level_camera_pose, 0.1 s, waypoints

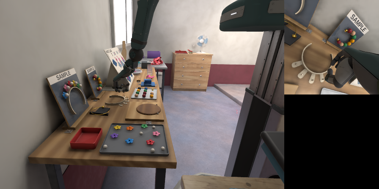R -113 290 833, 13 99 -2, -91 12 39, 5, tips 18 32 107, 18 62 108, 6 43 74. Base. Camera 327, 0 34 94, 100 -1 0
R472573458513599498409512539005t500500500i500500500m500500500 B500500500

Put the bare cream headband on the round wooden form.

R474573453512599498409512539005i500499500 B501500500
